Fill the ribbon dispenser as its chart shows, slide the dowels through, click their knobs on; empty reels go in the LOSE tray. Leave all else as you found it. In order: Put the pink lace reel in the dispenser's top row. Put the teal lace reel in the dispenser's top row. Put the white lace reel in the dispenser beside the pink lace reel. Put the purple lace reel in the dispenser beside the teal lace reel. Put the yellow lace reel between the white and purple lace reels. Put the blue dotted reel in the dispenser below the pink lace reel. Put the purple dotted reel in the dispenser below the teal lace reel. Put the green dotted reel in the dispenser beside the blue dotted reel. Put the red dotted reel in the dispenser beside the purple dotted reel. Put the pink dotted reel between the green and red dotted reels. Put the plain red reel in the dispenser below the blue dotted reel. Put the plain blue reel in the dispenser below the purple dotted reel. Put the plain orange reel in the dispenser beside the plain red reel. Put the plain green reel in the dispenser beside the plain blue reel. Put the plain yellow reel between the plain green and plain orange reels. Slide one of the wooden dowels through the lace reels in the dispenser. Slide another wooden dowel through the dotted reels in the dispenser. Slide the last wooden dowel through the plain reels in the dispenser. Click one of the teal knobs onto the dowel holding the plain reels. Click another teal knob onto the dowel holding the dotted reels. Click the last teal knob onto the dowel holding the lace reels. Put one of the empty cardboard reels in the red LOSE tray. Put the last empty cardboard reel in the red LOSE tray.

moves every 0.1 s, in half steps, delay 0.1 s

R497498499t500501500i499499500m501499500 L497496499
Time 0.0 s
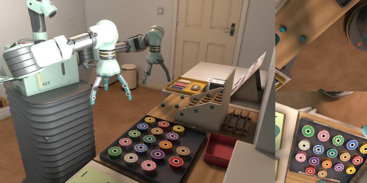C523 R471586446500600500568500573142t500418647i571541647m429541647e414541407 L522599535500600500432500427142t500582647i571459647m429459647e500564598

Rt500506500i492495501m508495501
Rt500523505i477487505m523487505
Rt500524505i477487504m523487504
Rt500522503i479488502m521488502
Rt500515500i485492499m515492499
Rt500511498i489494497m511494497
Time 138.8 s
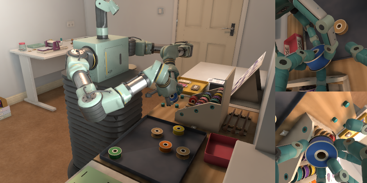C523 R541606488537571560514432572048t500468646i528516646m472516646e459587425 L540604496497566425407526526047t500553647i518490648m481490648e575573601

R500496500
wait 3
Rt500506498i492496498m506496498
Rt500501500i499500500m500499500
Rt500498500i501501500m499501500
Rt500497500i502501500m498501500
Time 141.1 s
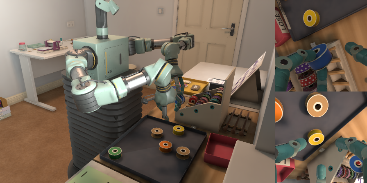C523 R533615461520592533525463589056t500464646i532518647m469518646e455576422 L551612507517588456415536539046t500553647i518491648m481491649e575557595

R482572410454500528500 L528550506
R484560425461500524500 L518546498509500495500
R489546444468500517500 L514536496
R491530463480500510500 L508522497e503528498
R496514482489500505500 L502510499e503520501
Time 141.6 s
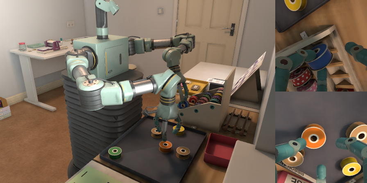C523 R530628444503600507529493596056t500464646i532518647m469518646e460575423 L557621509524592468418537544046t500553647i518491648m481491649e575559590

Le501514497
hold
hold
hold
hold
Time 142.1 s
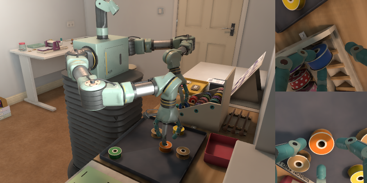C523 R529631440500600500529500596056t500464646i532518647m469518646e460575424 L558623509524592468418537544046t500553647i518491648m481491649e575561590

R498502501 L498500501
R498508501 L498504501
R499520503 L498512501498498501500
R499530503 L498518501
R499536503 L498522501
R499538503 L498522501
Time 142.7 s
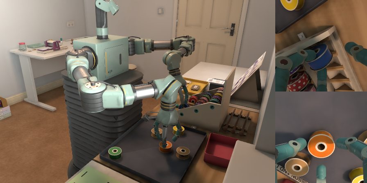C523 R529634441500600500529500596056t500464646i532518647m469518646e461577424 L558625508524592468418537543046t500553647i518491648m481491649e575562590

R498532504 L498518501500498500500
R498522501 L498514501
R498512501
R498504501
hold
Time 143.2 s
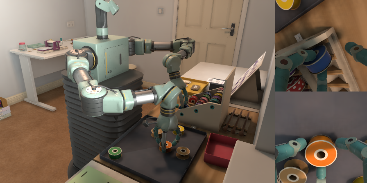C523 R529641441500600500529500596056t500464646i532518647m469518646e460581424 L558629508524592468417537542046t500553647i517491648m481491649e575565589

hold
R498498501 L498500501
hold
Li504498500m498499500
Li503498499m496498500
Lm496498500
Li503499500m498499500
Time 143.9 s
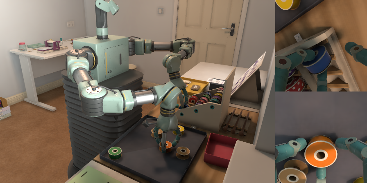C523 R529641441500600500529500596056t500464646i532518647m469518646e460581424 L558629508524592468417537542048t500553647i519491647m480491649e575565589

Li501499501m501500500
Li501499500m501499499
Li500499500
Lm500498499
Li500499500m500499499
hold
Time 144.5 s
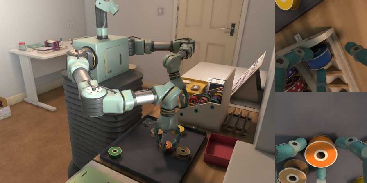C523 R529641441500600500529500596056t500464646i532518647m469518646e460581424 L558629508524592468417537543051t500553647i521488647m479488647e575565589

hold
Rt500505500i495498500m504498500 L498486504
L494474506
R498494501t500505500i495497500m504498500 L489452509497500502500
R498488501t500502500i497498499 L485436509495500503500
R498470504t500506498i492495497m508495497 L476426508486500508500
R499450510503500498500t500510496i486492494m513492495 L471424502480500513500
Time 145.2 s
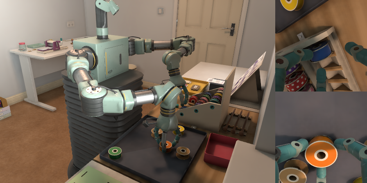C523 R529641441500600500529500596051t500467647i529517647m471517647e460581424 L557623509523591467417536542052t500553647i521488647m479488647e575561591

R505426530512500493500t500511496i486492494m514492494 L464428494468500517500
R511412556524500485500m514492495 L458434489461502524500
R522406592537500477500i487492495 L453440482456502527500
R528410621551500468500 L452444480454502528500
R532412643560500463500 L452448480453502527500
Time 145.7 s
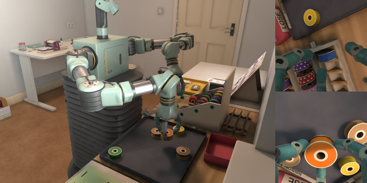C523 R531628448507599510528488595048t500468646i527516646m472516646e459575423 L550610507512585449413534535052t500553647i521488647m479488647e575560599

R533416652563500461500 L456452478456500525500
R532420647563500461500 L463464474463500520500
R530428636558500464500e508566514 L469480470471500518500
R523442610548500471500e508560514 L480498468481502512500
R516458579534500479500 L487512468
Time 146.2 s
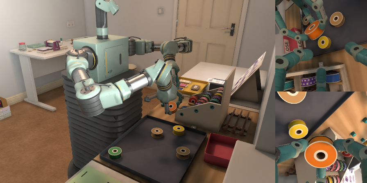C523 R538611478530582548520445581048t500468646i528516646m472516646e458581423 L541601502500569427408528527052t500553647i521488647m479488647e575568605

R508474547520500487500 L493516474
R503486524 L495514480
R501494509505500497500 L495508489
hold
hold
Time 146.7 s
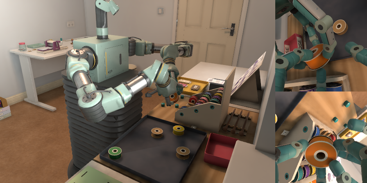C523 R541606488537571560514432572048t500468646i528516646m472516646e459587425 L540604496497565424407526526052t500553647i521488647m479488647e575573601

hold
Li497502501m503501501
hold
Li496502500m503502500
Li495503499m504503499
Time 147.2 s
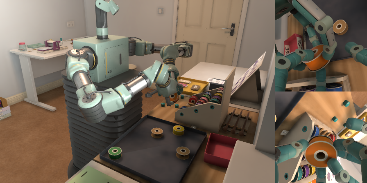C523 R541606488537571560514432572048t500468646i528516646m472516646e459587425 L540604496497565424407527526049t500553647i520489648m481489648e575573601

Li494503498m505503499
hold
R498496501
Lm506501499
Lm507501498
Lm508501498
L498498501m509501497
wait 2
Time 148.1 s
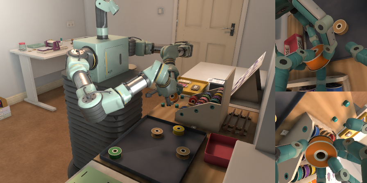C523 R541606488537571560514432572048t500468646i528515646m472516646e459587425 L540604496497565424407527526046t500553647i519491648m483490648e575573601

Rt500506498i493497498m506496498
Rt500501500i499500500m501500500
Rt500499500i501501500m499501500
Rt500498500i502501500m498501500
Rt500498500
hold
R496494498
R492486491
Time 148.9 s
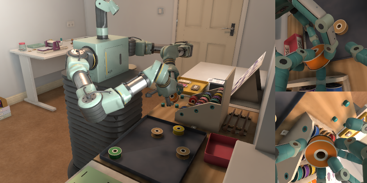C523 R541606488537571560514432572054t500464646i531517646m470518646e459587425 L540604496497565424407526526046t500553647i519491648m483490648e575573601

R482478478498500501500 L500500504
R470468462498504504500 L505502511503500498500
R450472446494510509500i501500500 L516506526512500493500
R428488429489520516500i501501500m499500500 L530510545524500485500
R406512417484530524500 L548514567536500475500
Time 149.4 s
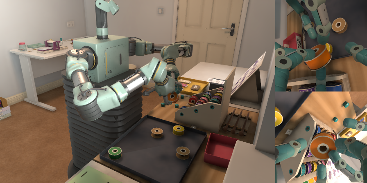C523 R537602483537572559517433572054t500464646i531517646m470518646e455584422 L541605497498567426407527527046t500553647i520491648m484490648e575573602

R390536406481538533500 L565518587550500467500
R380552400477544538500t500499500m499501500 L576518601561500462500
R376560398473548540500 L582518607566498459500
R373564397473550540500 L584520606568498458500
R375564396473550540500 L583522604566498459500
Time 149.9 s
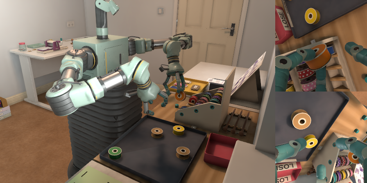C523 R517609464533586539548449572056t500464646i532518646m469518646e434576417 L554609514514586451414535537046t500553647i520492648m484490648e574559607

R375566396474550542500 L575528590560500463500e496464486
R376566398472548543500 L564536569546500472500
R380564400474548542500 L547542542532500480500
R386560406475546539500 L535548518
R401550420478538533500 L524544504
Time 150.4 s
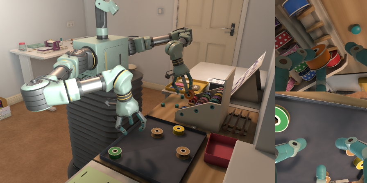C523 R492623442516598513580479556057t500463646i532518646m469518646e415572416 L569616531535592485422538551046t500553647i520492648m484490648e574552605

R424538439483530525500 L515536498
R451524462489518516500 L508524497
R474512481494510509500
R489504493496504505500 L501504502500500500500
hold
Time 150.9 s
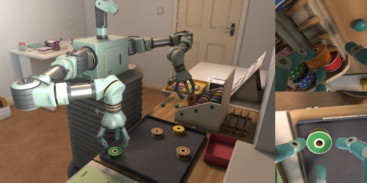C523 R477631430501600501592499540057t500463646i532518646m469518646e407572418 L572623532537592488423537552046t500553647i520492648m484490648e574556603

hold
hold
L498496501
hold
hold
R500496504
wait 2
